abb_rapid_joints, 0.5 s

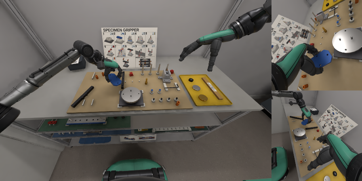R joints 96 74 -70 95 121 -79 -15, 478 -276 248, -25 24 -94, 70 71 0, 96, tips 15 -12 123, 21 106 124, 4 106 125, -13 107 122, -28 104 102. L joints 71 40 -58 94 72 -70 -10, 572 103 99, 3 7 -100, -59 80 4, 52, tips 15 -12 124, 24 -78 125, 6 -78 125, -10 -43 56, -22 -42 51. Torso joints 227. Base. Head -3 40. Camera 147 -4 456, 67 -4 -74, -5 -100 1
T_ROB_R: MoveAbsJ [95.6,73.8,-70.2,95.3,121.1,-78.8,-15.4], vmax, fine, tool0;
T_ROB_R: g_MoveTo 96.0;
T_ROB_R: Set_thumb [15.0,-12.1,123.0];
T_ROB_R: Set_index [21.1,105.7,124.2];
T_ROB_R: Set_middle [4.0,106.4,125.3];
T_ROB_R: Set_ring [-12.5,106.8,121.6];
T_ROB_R: Set_little [-28.2,104.4,102.2];
T_ROB_L: MoveAbsJ [70.8,40.0,-57.6,93.8,71.6,-69.5,-9.6], vmax, fine, tool0;
T_ROB_L: g_MoveTo 51.6;
T_ROB_L: Set_thumb [15.2,-11.5,124.3];
T_ROB_L: Set_index [24.1,-78.0,125.1];
T_ROB_L: Set_middle [6.4,-78.2,124.7];
T_ROB_L: Set_ring [-10.1,-42.5,55.8];
T_ROB_L: Set_little [-22.0,-41.9,50.9];
Set_torso [227.2];
Set_base [0.0,0.0,0.0];
Set_head [-3.0,39.9];

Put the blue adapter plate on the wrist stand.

T_ROB_R: Set_thumb [14.9,-12.0,123.1];
T_ROB_R: Set_index [21.1,105.6,124.3];
T_ROB_R: Set_middle [3.9,106.3,125.3];
T_ROB_R: Set_ring [-12.6,106.7,121.6];
T_ROB_R: Set_little [-28.2,104.3,102.2];
T_ROB_L: MoveAbsJ [69.2,39.4,-59.5,106.5,55.1,-73.8,23.4], vmax, fine, tool0;
T_ROB_L: g_MoveTo 36.9;
T_ROB_L: Set_thumb [16.1,-23.4,123.3];
T_ROB_L: Set_index [23.5,-70.9,124.2];
T_ROB_L: Set_middle [6.2,-73.1,123.7];
T_ROB_L: Set_ring [-10.6,-42.1,55.9];
T_ROB_L: Set_little [-21.6,-41.9,50.8];
Set_base [-0.1,0.0,0.0];
